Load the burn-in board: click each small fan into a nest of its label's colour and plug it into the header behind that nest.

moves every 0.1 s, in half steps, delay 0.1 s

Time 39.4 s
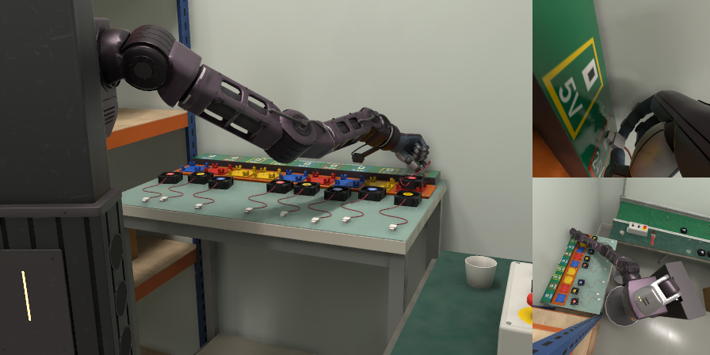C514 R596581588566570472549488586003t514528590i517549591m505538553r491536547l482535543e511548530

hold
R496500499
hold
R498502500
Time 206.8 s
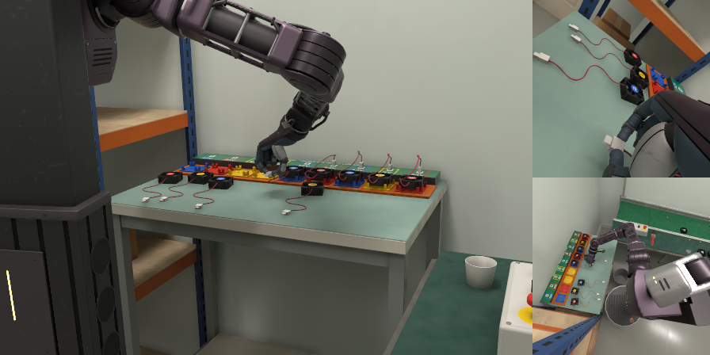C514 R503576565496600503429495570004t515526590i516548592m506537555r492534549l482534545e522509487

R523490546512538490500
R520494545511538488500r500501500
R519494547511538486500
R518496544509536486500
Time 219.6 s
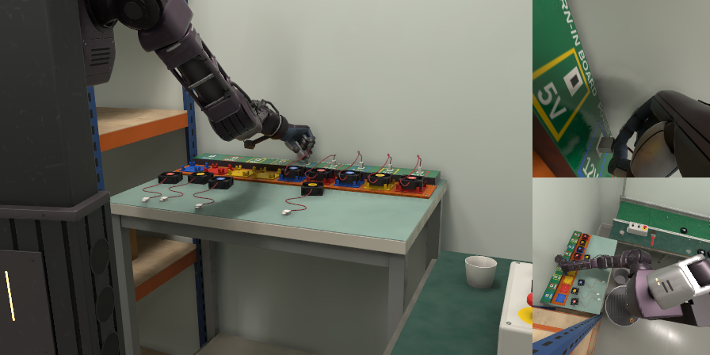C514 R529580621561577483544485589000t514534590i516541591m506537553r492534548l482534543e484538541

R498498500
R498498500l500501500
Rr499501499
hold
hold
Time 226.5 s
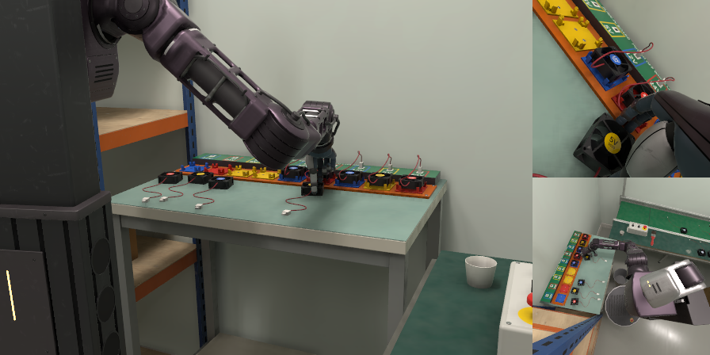C514 R528585571500600500516500599060t512503604i520575606m505576605r492533556l482533550e505539484

hold
Rt500505500i500496500m500495500
hold
Rt500505500i500496500m500495500
Rt500505500i500496500m501495500
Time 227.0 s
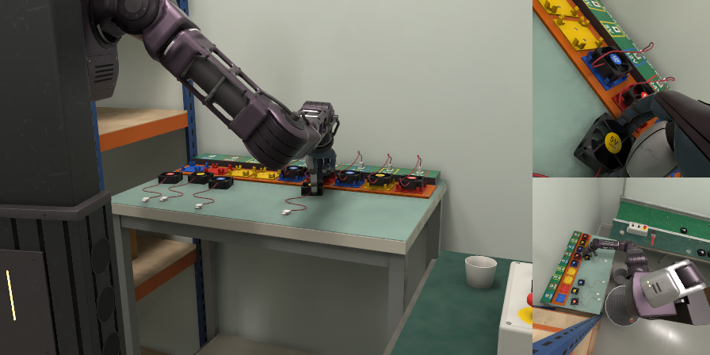C514 R528585571500600500516500599051t513507604i520571606m505571605r492533556l482533550e505539484

Rt500505500i500496500m501495500
Rt500499500i500495500m500498500
Rt500503500i500499500
Rt501511499i499496499m500496499r500501498l501500498
Rt501519497i499493499m500492498r500500497
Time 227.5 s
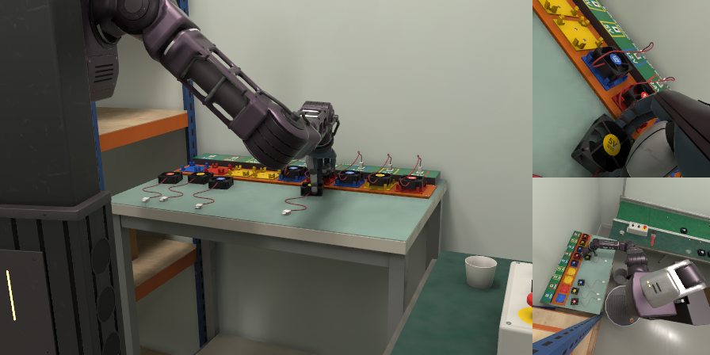C514 R528585571500600500516500599047t513509604i520569605m505568605r492534555l482533550e505539484

Rt501521497i499491499m500491498l501500498
R498492500t501521497i499489499m500489498r500500498l500500498
R496478499r500500498
R485460501r500500498l500500498
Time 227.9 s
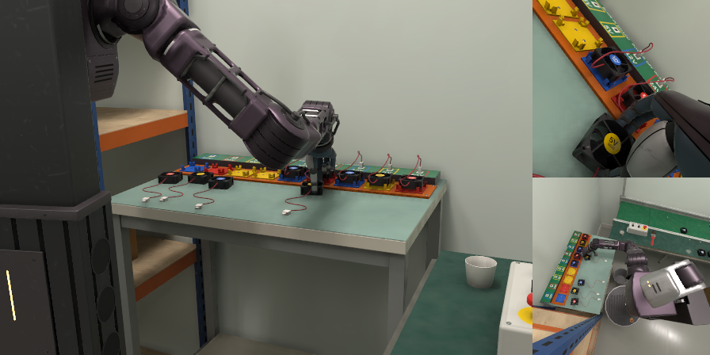C514 R528583570500600500516500599045t513511604i520568605m506568605r492534552l482533547e506539484

R470442506500502500500r500500498
R447440518
R422452531498506500500r500500498l501501498
R403470544498508500500e501512537
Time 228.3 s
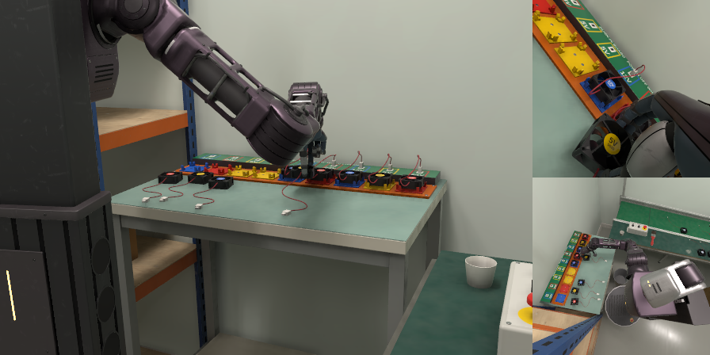C514 R519573573500600500518500598045t513510605i520568605m506568605r492533550l482533546e507539485

R394486550500510500500e511502545
R392496552500510500500r500501498l500500498e515498556
R392500552500512502500e507504569
R398498549500512502500e497510573
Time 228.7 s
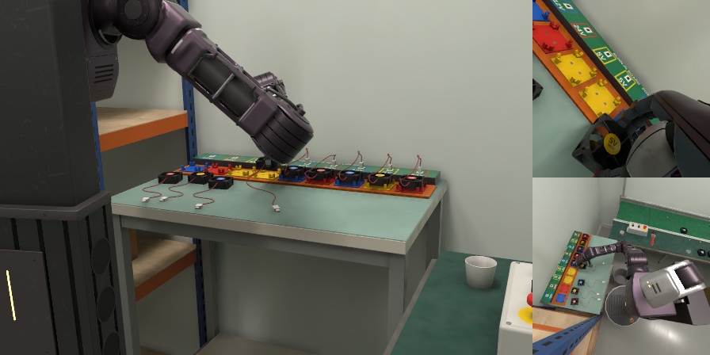C514 R498571583501600499525501597045t513510605i520568605m506568605r492534548l482534543e508540497

R407498545502512502500e494508572
R414500540502510500500e513480578
R421500537500508500500r500501500l500501500e539442591
R430500533500508502500e546414603
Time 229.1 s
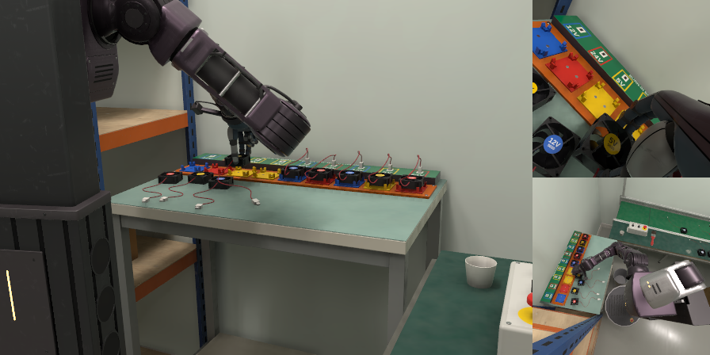C514 R480571592501600500532500595045t513510605i520568605m506568605r492534547l482534543e510536514

R437502530500508502500e535404609
R456502534500510502500e517418597
R485502544498510500500i500490499r499501499e503442574
R529502539498510502500e508458532
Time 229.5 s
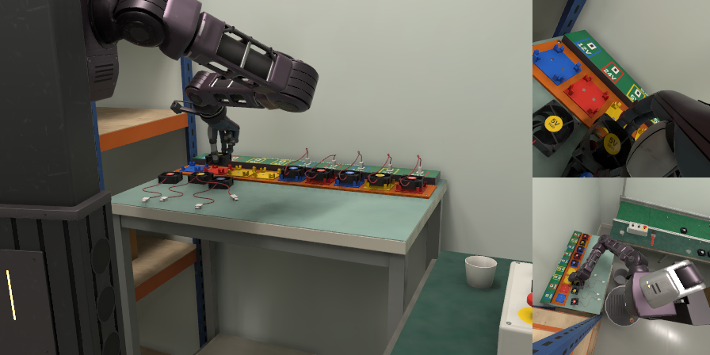C514 R472571599501600500539500592045t513510605i520568605m506568605r492535547l482535543e514521533

R575500523500508502500e525458489
R604500509500506500500e535462460
R615500507
R600510512
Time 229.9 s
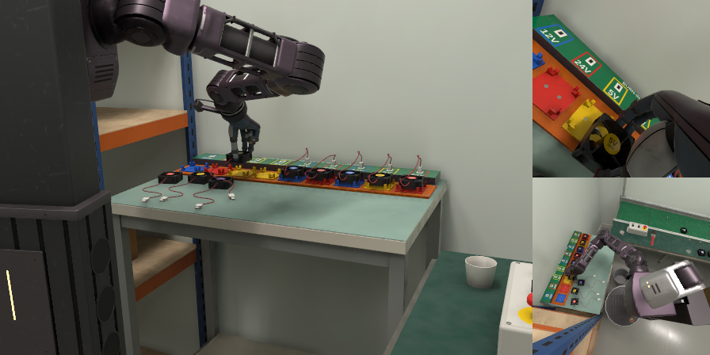C514 R490572603500600499543500590045t513510605i521568605m506568605r491536547l482535543e519513528

R578524520
R547534518
R520534510
R504524503
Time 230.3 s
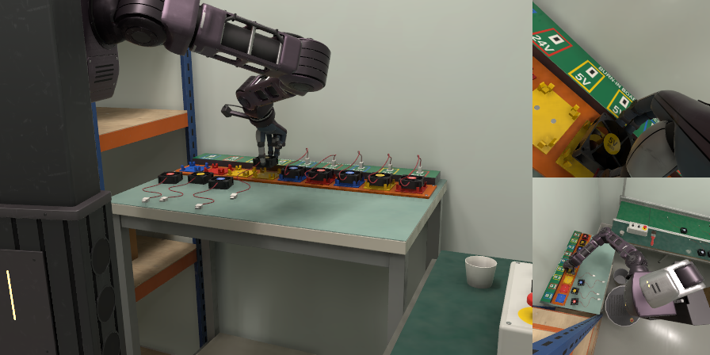C514 R502578606500600499543501591045t513510605i521568605m506568605r491536547l482535543e520514527

hold
hold
hold
hold
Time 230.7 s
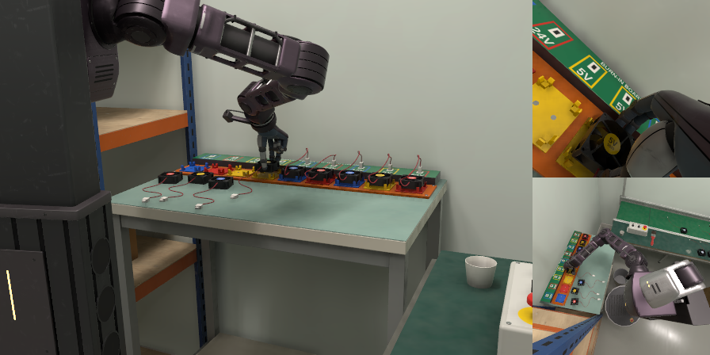C514 R502579607501600499543500590045t513510605i521568605m506568605r491536547l482535543e519514527

R498500500
R498502500500498500500t503533491i498484497m499484495r500500501
R498506500t505545482i497477494m499477492
R498508500t505546481i498476494m499476492
R498510500t505546481i498475494m499476492r500501499
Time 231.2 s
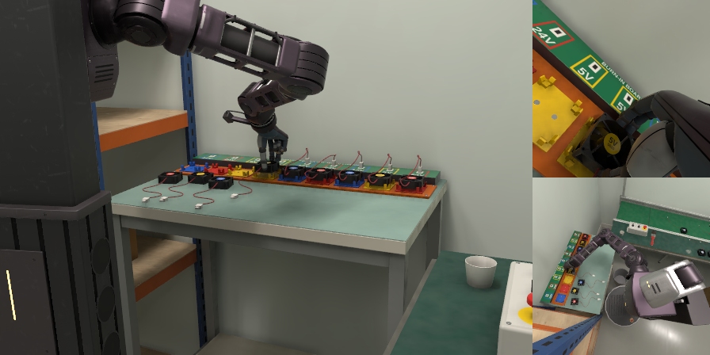C514 R502580607500600499542500591044t513511604i520568605m506567605r491536548l482535543e519515527

R498512500m499475492
R498516500t505546480
R498522500t506549478i497472493m498473491
R498532500
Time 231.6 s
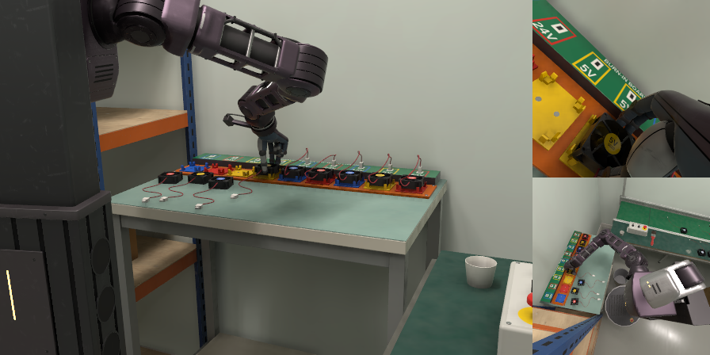C514 R502582607501600500542500591043t512511605i520567605m506567605r491536547l482535543e519516527

R498536498
R500538498
hold
hold
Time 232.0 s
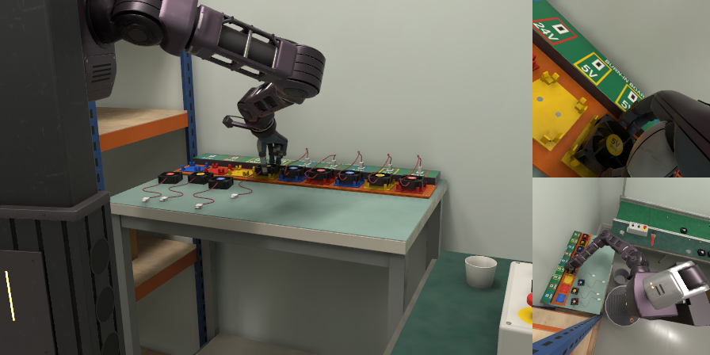C514 R501582607501600501542499591043t511510604i519566605m504566605r491536547l482535543e518517528

R501534496
R501524496
R501512496
R501504496
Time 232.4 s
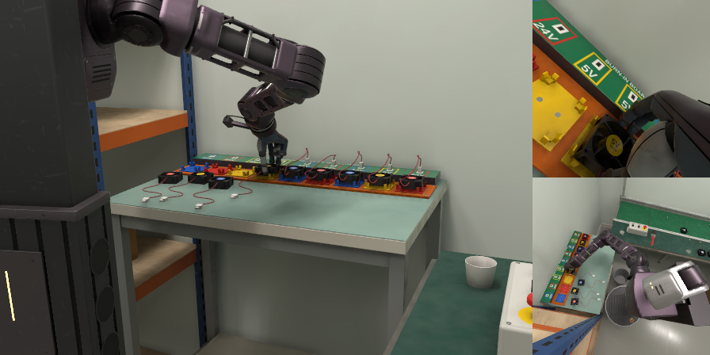C514 R501582607500600500541500591043t511510604i519566605m504566605r491536547l482535543e519516527

R501498496
R498498498
R498498498
hold
hold
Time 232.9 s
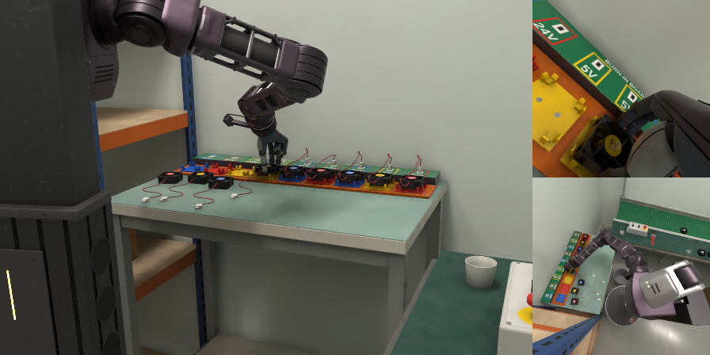C514 R502582607500600500541500591043t511510604i519566605m504566605r491536547l482535543e519516527

Rt506547482i499476494m501476492r500500501
R498500498t503527494i500489498m501489497r500498502l501499502
Rt501502500i500505500m501505500r500499504l501499504
Rt501492500i500510500m500510500r500499504l501498506
Rt501491500i500510500m500510500r500499503
R500500500t501490500r500500502
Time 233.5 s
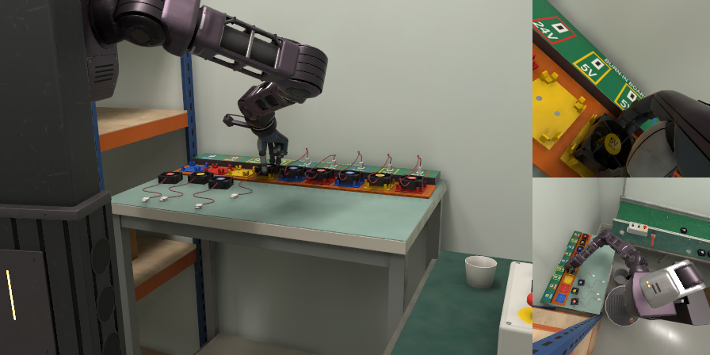C514 R502582607501600499542500591054t512507605i520573606m505573605r492535551l483533548e519516527

Rt500496500i500502500m500502500r500500502
Rt500500499l500500501
Rt500502500i500499500r500500502
hold
R498498500
R498496500r500499501
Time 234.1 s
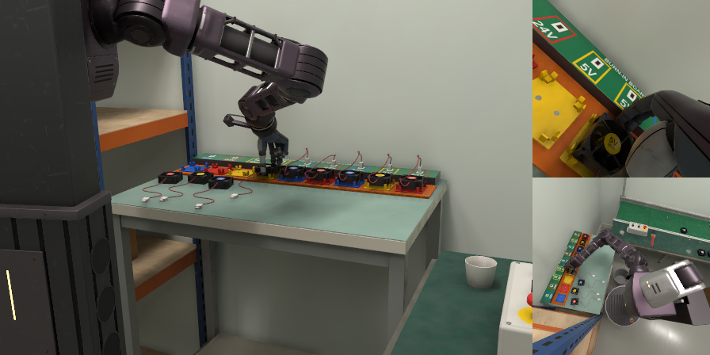C514 R502582607500600499542500591063t513502604i520577605m505577605r492535555l482533550e519516527

R498488500
R498478500
R498468500
R496464499
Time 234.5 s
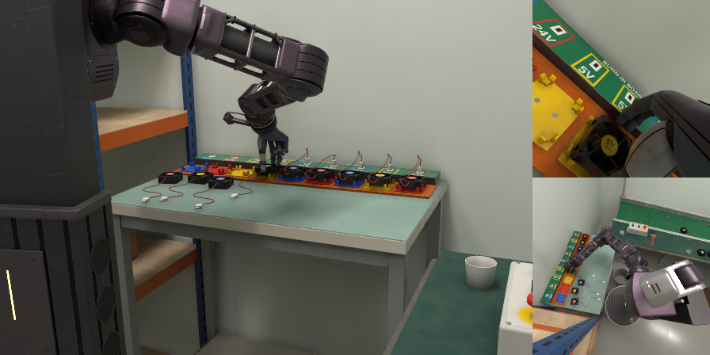C514 R502579607501600499542500591063t513502605i520577605m505577605r492534556l482533550e520514526

R498466500
R498474500
R498484500
hold
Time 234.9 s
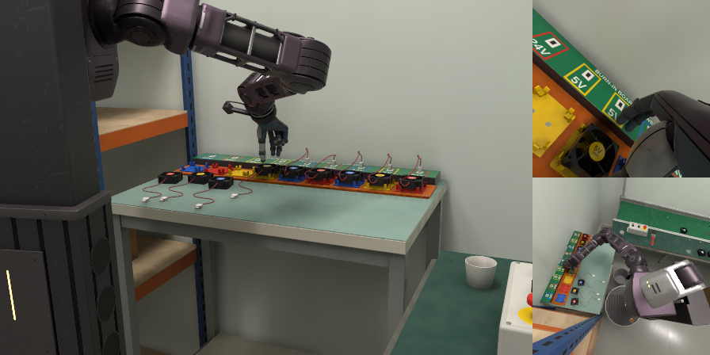C514 R502573607500600499542500591063t513502605i520577605m505577605r492534556l482533550e521512526

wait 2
Ri500501500m500499500
Rt500497500i498504500m499489497
Rt500493500i496508500m499473486
Rt500490499i494510499m500463467
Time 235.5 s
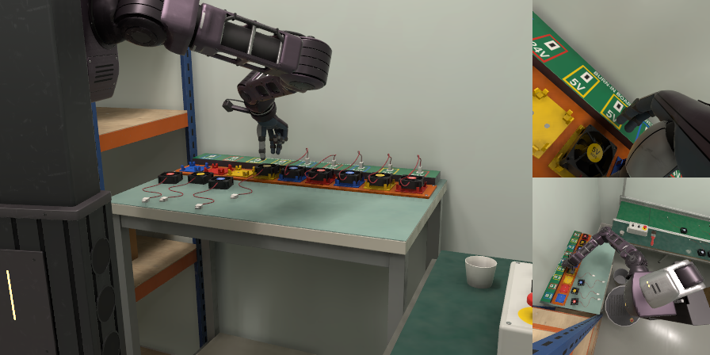C514 R502573607500600499542500591062t513500605i519580606m505570603r492534556l482533550e521512526

Rt500491498i495507498m501473463
R498498500t500494499m501488474
hold
Ri499501500m500500496
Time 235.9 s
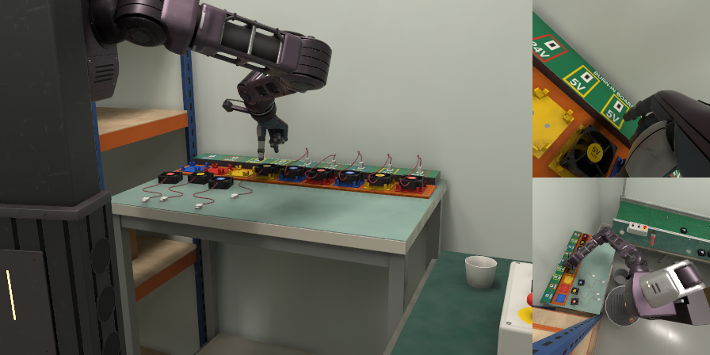C514 R502573607500600499542500591060t513490603i513588604m505537565r492534556l482533550e521512526

Rm500500498
hold
hold
R492494488500492500500t500507501i500493502
